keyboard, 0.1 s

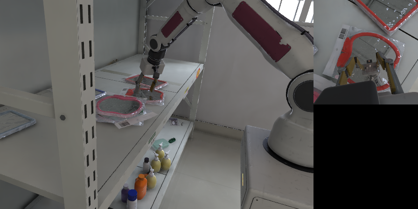R -27 388 1077, -19 91 38, 90 0 44, 70. Camera 430, 3 40 92, 100 -9 0

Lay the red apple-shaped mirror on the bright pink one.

> d5 f1
